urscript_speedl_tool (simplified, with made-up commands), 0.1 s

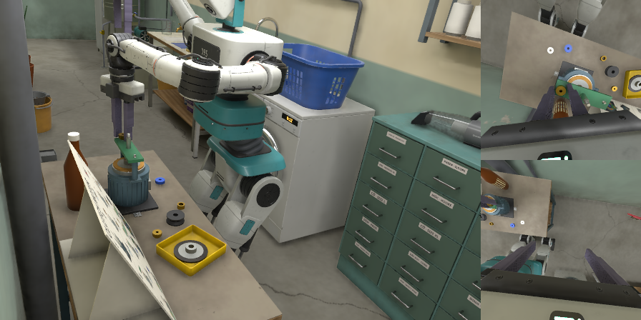R -390 227 1462, 0 100 0, -48 0 88, 128. L -294 473 1092, 0 100 0, 83 0 -56, 33. Base. Camera 1432, 5 43 90, 99 -11 0

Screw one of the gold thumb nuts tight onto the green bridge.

right: speedl(in_tool([0.000, 0.000, 0.000, 0.00, 0.00, 0.00]), a=5)
right: rq_move(0)
left: speedl(in_tool([-0.008, -0.005, 0.004, 0.00, 0.01, -2.09]), a=5)
left: rq_move(189)
set_base([0.000, 0.000, 0.00])
